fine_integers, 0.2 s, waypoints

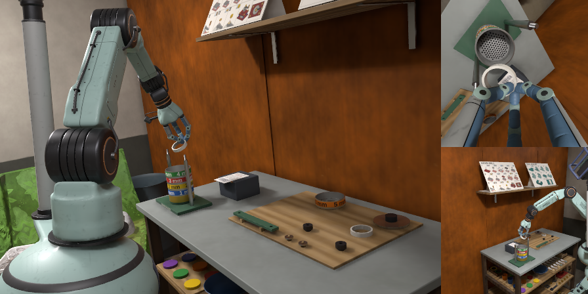R 430 483 251, 40 11 -91, 88 25 41, 1, tips 0 -9 147, 7 4 146, -7 4 146. Base. Camera -178 -878 498, 48 86 -19, 85 -50 -12
42966,48289,25128,17128,22693,4925,104,0,-937,14659,662,426,14592,-714,428,14565,0,0,0

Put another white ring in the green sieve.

42461,50615,22038,17024,22581,5153,0,0,273,13986,54,-463,14087,-390,-363,14246,1,2,0
